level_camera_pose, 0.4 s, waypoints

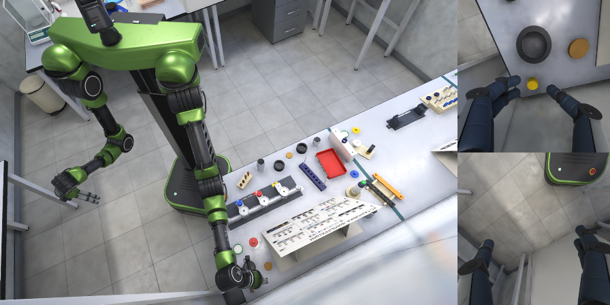R -846 1110 389, 0 100 0, 100 0 -7, 126, tips 0 -75 146, 12 74 147, -12 74 147. L -26 1156 20, 0 100 -7, 100 0 6, 41, tips 0 29 145, 12 -29 146, -12 -29 146. Base. Camera 1218, -9 87 48, 99 10 0
R288777347500600500600500493126t500500500i500500500m500500500 L494789255500600493600500506041t500500500i500500500m500500500 B500500500

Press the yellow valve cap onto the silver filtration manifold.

L494795251500600492600500504041t500499500
